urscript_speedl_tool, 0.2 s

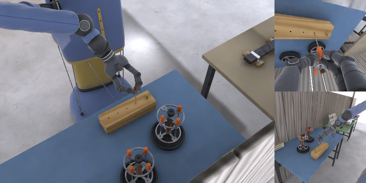R -26 1009 771, 57 77 -29, 72 -29 64, 7, tips 0 -16 177, 15 17 179, -15 10 178. Base. Camera 1214, -1 80 60, 100 1 0

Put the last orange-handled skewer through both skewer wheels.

speedl(in_tool([0.000, 0.000, 0.000, 0.00, 0.00, 0.00]), a=5)
rq_move(255)
set_thumb([0.000, 0.028, -0.008])
set_index([0.000, -0.021, -0.008])
set_middle([0.000, 0.012, 0.000])
set_base([0.000, 0.000, 0.00])
